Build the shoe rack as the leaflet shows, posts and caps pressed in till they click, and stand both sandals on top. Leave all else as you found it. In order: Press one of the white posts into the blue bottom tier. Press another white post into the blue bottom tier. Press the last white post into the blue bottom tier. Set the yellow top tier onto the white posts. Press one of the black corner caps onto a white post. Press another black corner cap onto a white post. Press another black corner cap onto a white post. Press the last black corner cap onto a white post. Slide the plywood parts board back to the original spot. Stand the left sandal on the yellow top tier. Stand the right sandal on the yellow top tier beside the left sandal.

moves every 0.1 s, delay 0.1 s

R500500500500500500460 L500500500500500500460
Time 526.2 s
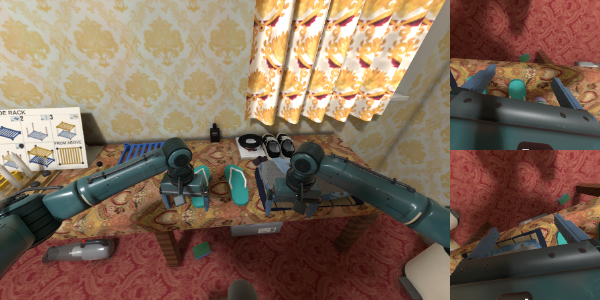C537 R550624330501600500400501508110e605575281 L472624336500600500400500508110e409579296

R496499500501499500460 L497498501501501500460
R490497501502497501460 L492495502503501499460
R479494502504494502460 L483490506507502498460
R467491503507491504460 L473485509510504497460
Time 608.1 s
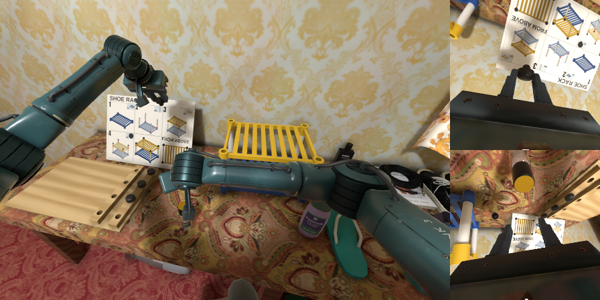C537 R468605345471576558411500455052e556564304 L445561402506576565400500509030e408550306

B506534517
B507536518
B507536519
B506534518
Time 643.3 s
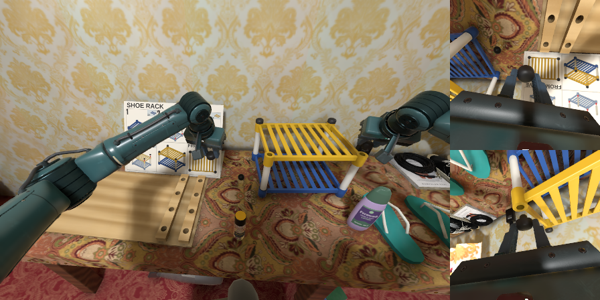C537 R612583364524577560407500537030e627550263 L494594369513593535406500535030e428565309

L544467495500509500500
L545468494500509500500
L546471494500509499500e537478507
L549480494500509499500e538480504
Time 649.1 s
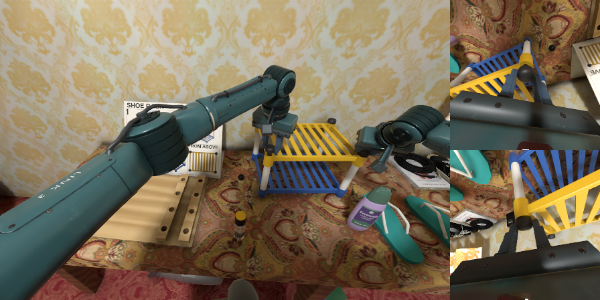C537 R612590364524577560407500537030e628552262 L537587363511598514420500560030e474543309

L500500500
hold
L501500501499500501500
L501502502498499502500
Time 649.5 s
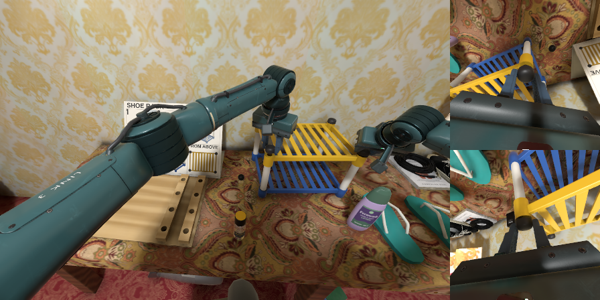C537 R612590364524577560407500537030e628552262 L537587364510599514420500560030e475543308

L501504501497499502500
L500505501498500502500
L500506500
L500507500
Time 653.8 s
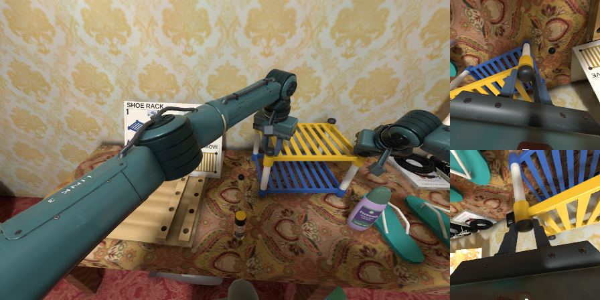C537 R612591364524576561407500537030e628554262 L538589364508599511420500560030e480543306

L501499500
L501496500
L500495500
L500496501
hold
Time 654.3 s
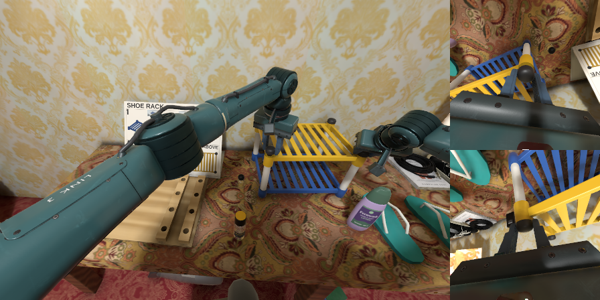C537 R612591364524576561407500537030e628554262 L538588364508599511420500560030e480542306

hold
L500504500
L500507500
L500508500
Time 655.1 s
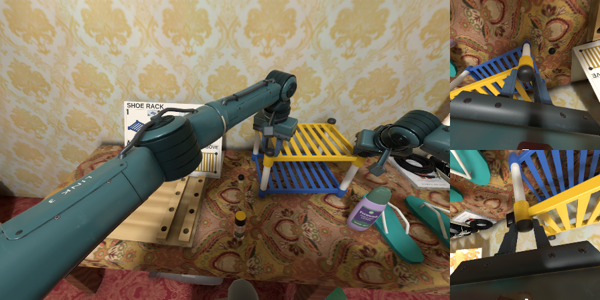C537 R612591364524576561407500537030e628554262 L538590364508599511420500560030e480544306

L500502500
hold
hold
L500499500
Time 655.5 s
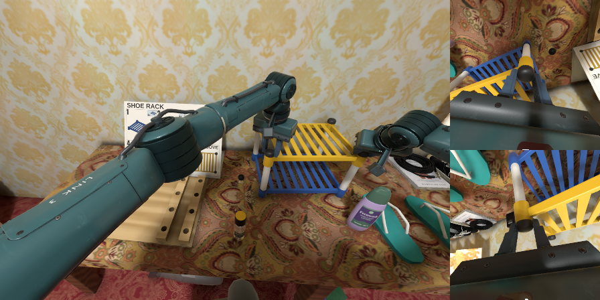C537 R612591364524576561407500537030e628554262 L538591364508599511420500560030e480544306

hold
hold
hold
L500502501500500500510
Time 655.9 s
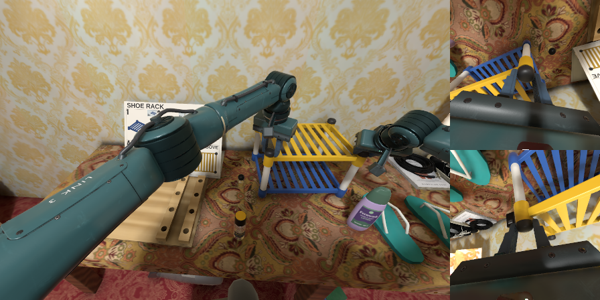C537 R612591364524576561407500537030e628554262 L538590364508599511420500560030e480544306

hold
hold
hold
L501501500
L501502500501500499500
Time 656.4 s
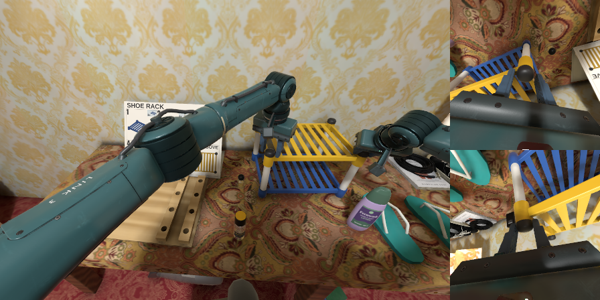C537 R612591364524576561407500537030e628554262 L538591364508599511420500560040e480544306

L501502501503500497500
L501501502506500495500
L501500501509500493500
L501500500508500494500
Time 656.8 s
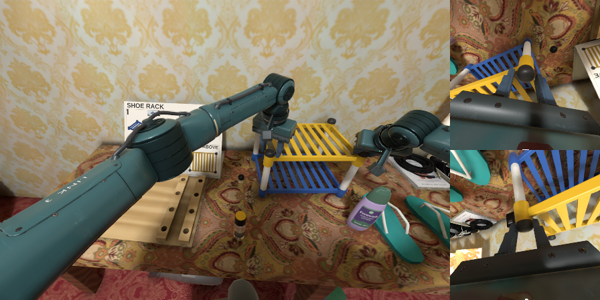C537 R612591364524576561407500537030e628554262 L538591364513598517420500560040e470548310

L500499500505500495500
L501500500503500497500
L500500500501500499500
hold
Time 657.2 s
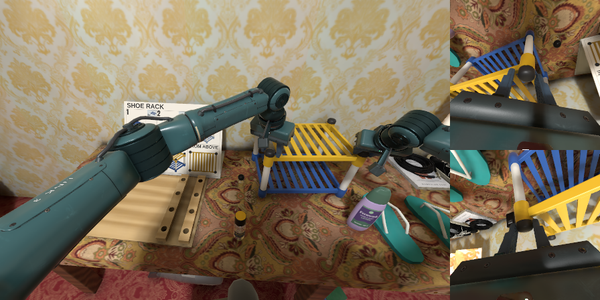C537 R612591364524576561407500537030e628554262 L538591364519595525420500560040e465550312

hold
L500499500
L499498500500500500460
L499498500
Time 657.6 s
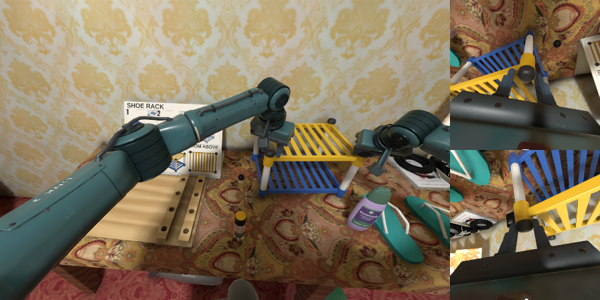C537 R612591364524576561407500537030e628554262 L538590364519595525420500560035e465550312

hold
hold
hold
L501503500
L501505500
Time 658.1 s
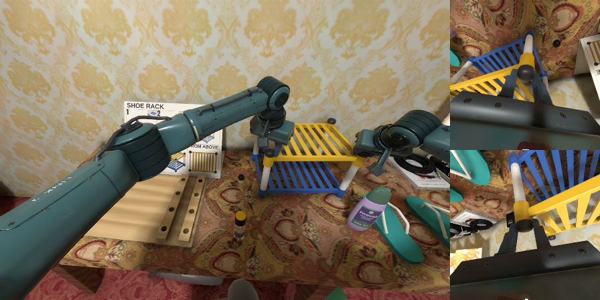C537 R612591364524576561407500537030e628554262 L538590364519595525420500560030e465550312

L500507500
L500509500
L500511500
L501512500
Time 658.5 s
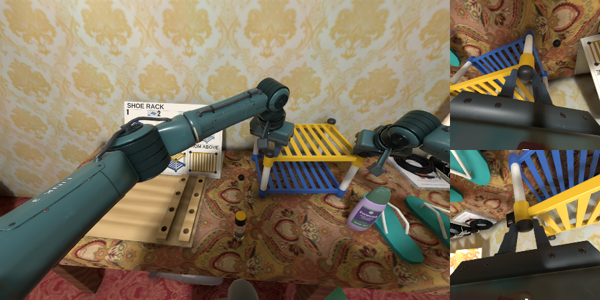C537 R612592364524576561407500537030e628554262 L538590364519595525420500560030e464550312

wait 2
R500502500 L501510500
R500500500 L501508500
R500498500 L501506500
R500496500 L501505500
hold
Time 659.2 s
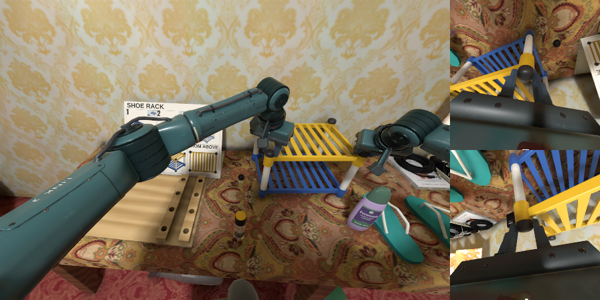C537 R612591364524576560407500537030e628553262 L538590364519595525420500560030e464550312

R500497500 L500504500
hold
hold
R500501500 L500503500
R500503500499500501522 L500501500500500501522
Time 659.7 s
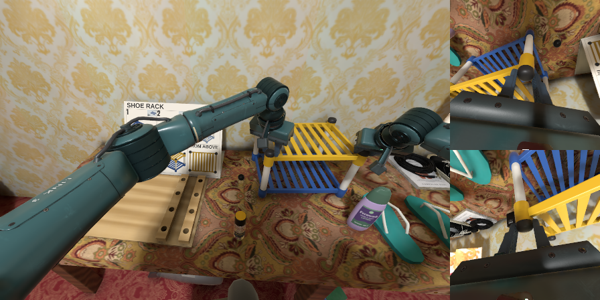C537 R612591364524576560407501537030e628553262 L538590364519595525420501560030e464550312

R500504500
R500502499
hold
hold
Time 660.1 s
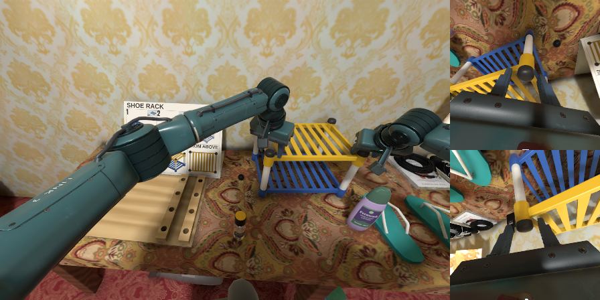C537 R612591364524577559407500537052e628553262 L538590364519595525420500560052e464550312

R500501500
R500500500 L500499500
R499495499 L500494499
R499488496 L499487498
R500477491 L495476496500500500497
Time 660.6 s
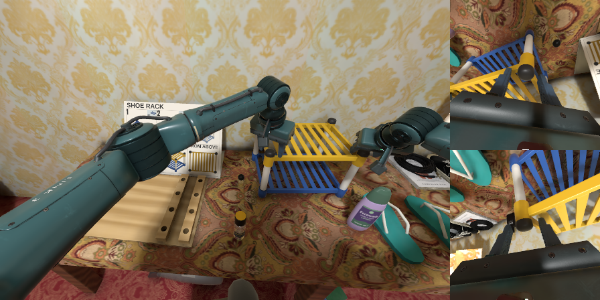C537 R612589363524577559407500537052e628553262 L538588363519595525420500560052e464549312

R503470486500499500486 L489470493
R515475478498494500500 L475484488499496500500e470497506
R529488471496489500500 L462506483499492500500e456509507
R537503469495486500500 L455521480498490501500e450517504
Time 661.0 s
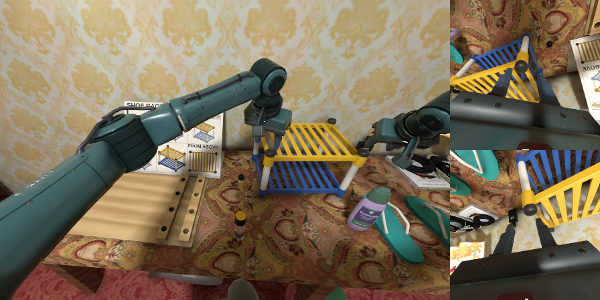C537 R618580354519579559404501529038e632549253 L528582359517595525417500556049e453548314

R536513470495485501500 L455524480498490501500
R532527474495486501500 L455526481498491500500
R527537477495486501500 L454527482499491500500
R522544481495486500500 L453527484499491501500
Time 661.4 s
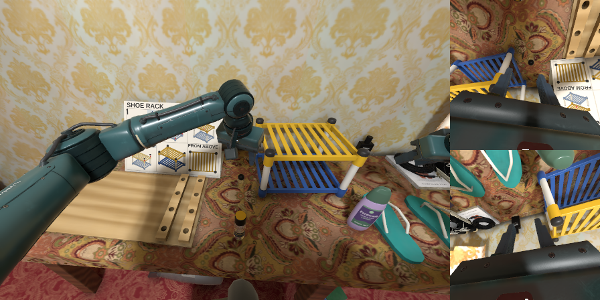C537 R631590343506583555400501509038e636547238 L509591351514595527410501544049e433556313

R520546483496487500500 L453527486498491501500
R519548484495487500500 L452528491498491501500
R519547484495487500500 L452528494498490501500
R517543485496488500500 L452528498499491501500e462508481
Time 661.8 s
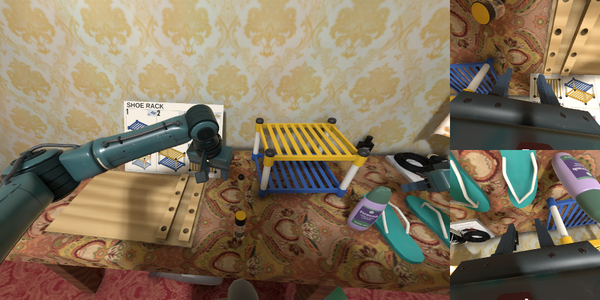C537 R640609336495587550401501489038e636548235 L489603346509596526405500531049e415563306

R514538487497489500500 L452527501499491501500
R510527490497492500500 L452527504499491501500
R506517494498495500500 L453527505499491501500
R503507497 L457525505499492501500
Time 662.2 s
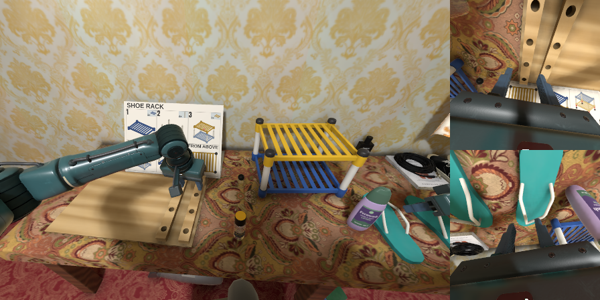C537 R644621332489588545403500478038e635551237 L470614348505596526402500519049e401566297

L461522504499493500500
L472515504499495500500
L482509502500497500500
L493504501500498501500
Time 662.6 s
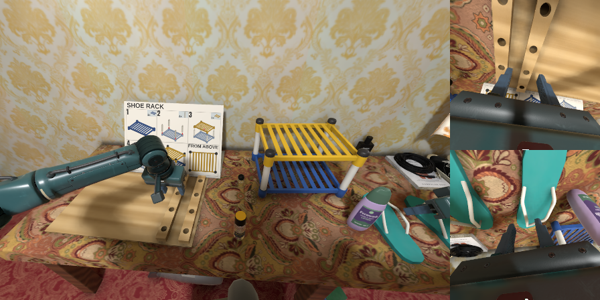C537 R644622331489589545403500477038e635551237 L457621349503597525401500511049e395567292

L498502500
L500500500500500500500
L500500500
hold
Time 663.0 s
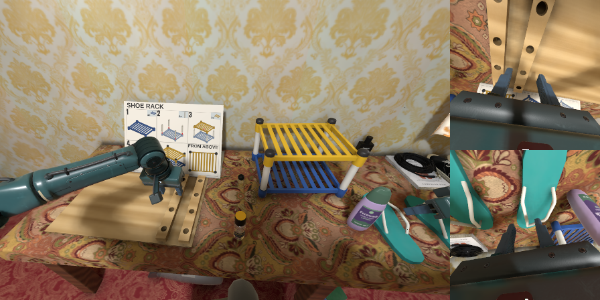C537 R644622331489589545403500477038e635551237 L457621349502597525401500510049e395567291

L501501500
L500506500
L500512500
L500520501
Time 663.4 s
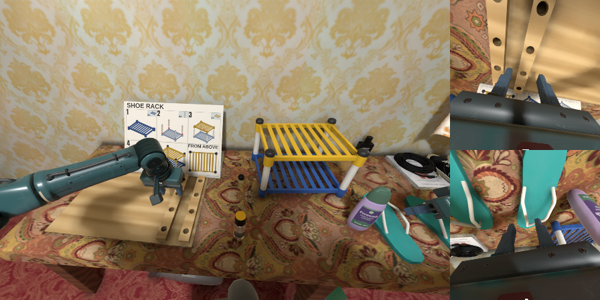C537 R644622331489589545403500477038e635551237 L457624349502597525401500511049e395568291

L500525503501501500500
L500525503e502506499
L500522504
L500517504
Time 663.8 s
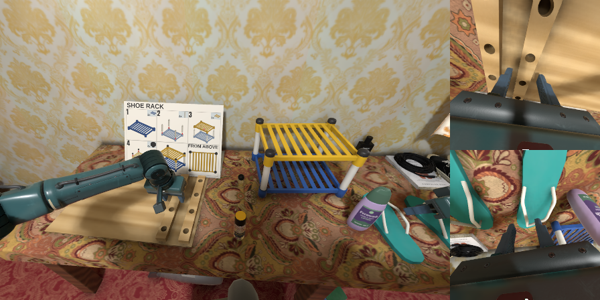C537 R644622331489589545403500477038e635551237 L457634351503597526401500511049e397571291

L500514502
L500508501
hold
hold
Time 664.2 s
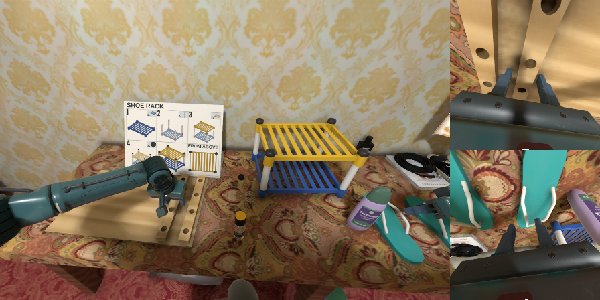C537 R644622331489589545403500477038e635551237 L457638351503597526401500511049e397573291

L500499500500500500460
L500500500500500500460
L500500500500500500460
L500500500500500500461
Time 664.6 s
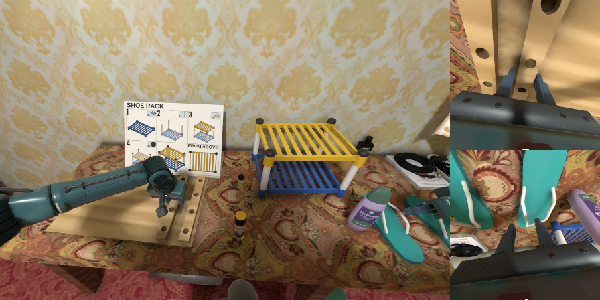C537 R644622331489589545403500477038e635551237 L457638351502597526401500511032e397573291

hold
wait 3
L495500498
L488500496500499499500
L479500494
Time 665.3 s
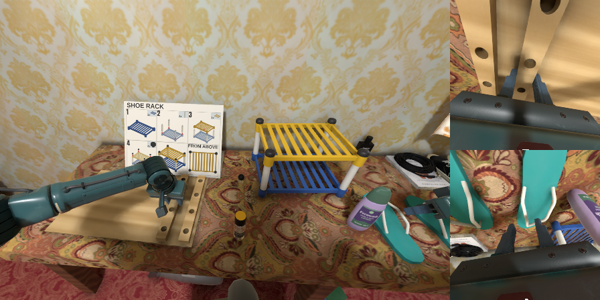C537 R644622331489589545403500477038e635551237 L456638351503597526401500512032e396572290

L474500494500498500500
L473500493500497500500
L474500493
L478500494500497500500
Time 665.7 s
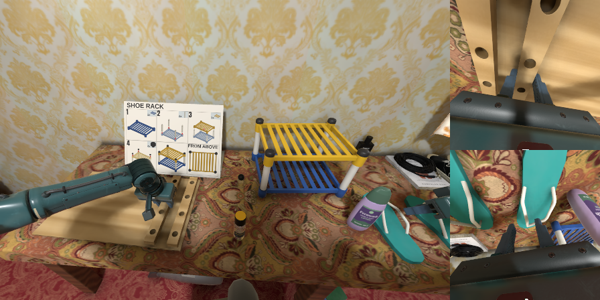C537 R644622331489589545403500477038e635551237 L446638348503597526401500510032e389570284

L483500495
L490500497
hold
L499500500
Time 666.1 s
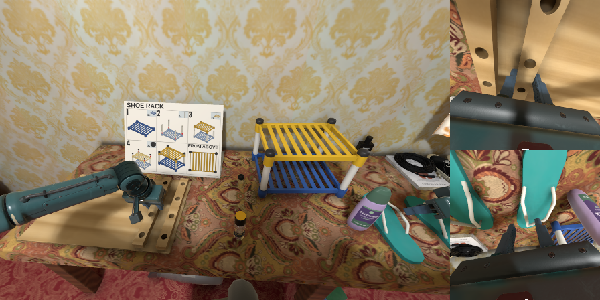C537 R644622331489589545403500477038e635551237 L440638346502597526400500509032e386569281

hold
L499500500500499500518
hold
hold
hold
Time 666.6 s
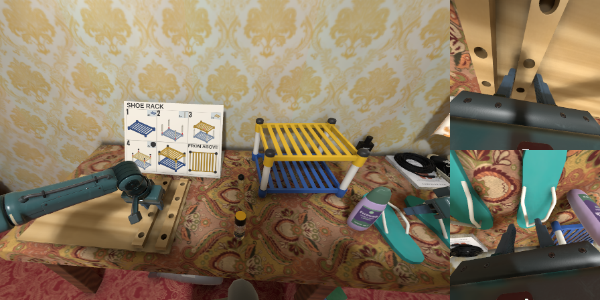C537 R644622331489589545403500477038e635551237 L440638346502597526400500508047e386569281

L501499500
L501495500
L500489498
L499478496
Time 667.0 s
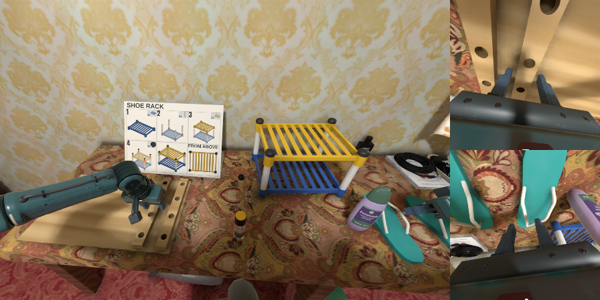C537 R644622331489589545403500477038e635551237 L440636346502596526400500508050e386568281

L499469492
L498463485
L496460478e485478488
L495461472e484478484
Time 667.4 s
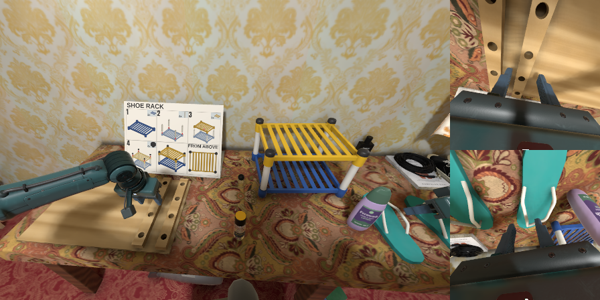C537 R644622331489589545403500477038e635551237 L439623341502596526400500508050e381562277

L494463470
L494468471
L495472476499500500500
L497480483
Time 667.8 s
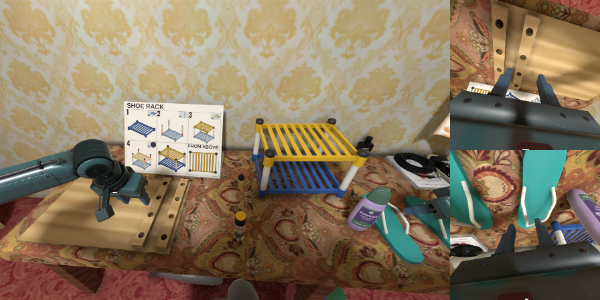C537 R644622331489589545403500477038e635551237 L437609329502596527400500508050e375555270

L498488489
L499495495
L500498499
hold
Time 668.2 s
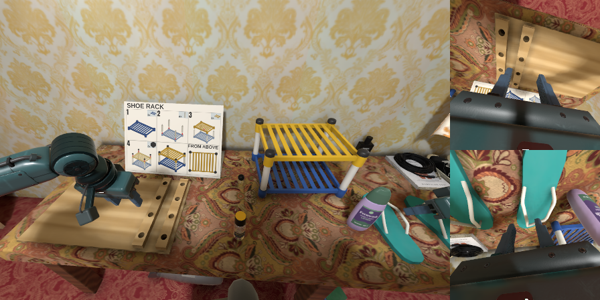C537 R644622331489589545403500477038e635551237 L436604325502597526400500508050e374553268

hold
R500505501
R499511503
R497517505
R497520507
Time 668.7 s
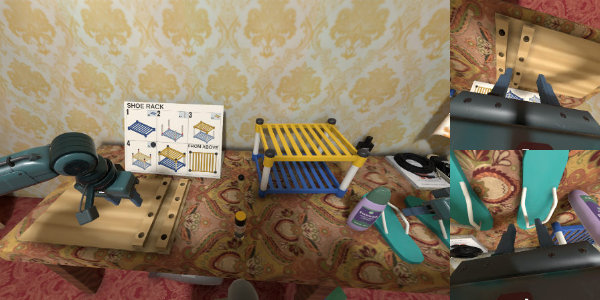C537 R644625332489589545403500477038e635553239 L436604325502597526400500508050e374553268

R497522507
R498522507e497507513
R498517507e497506512
R499511506
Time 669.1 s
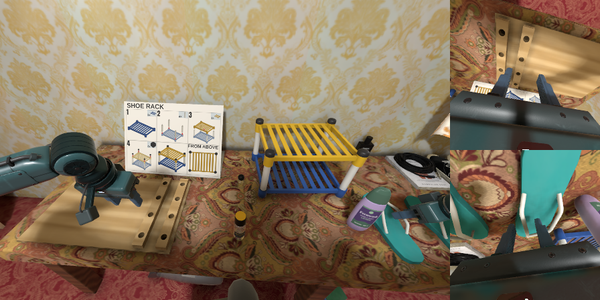C537 R643633335489589545403500477038e634556244 L436604325502597526400500508050e374553268

R499507502
hold
hold
R500500500500500500462
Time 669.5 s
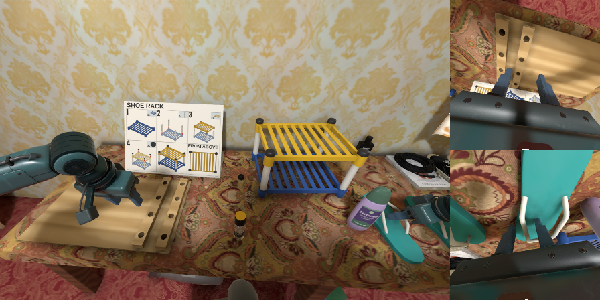C537 R643636336489589545403500477038e633557245 L436604325502597526400500508050e374553268

R500500500
hold
hold
hold
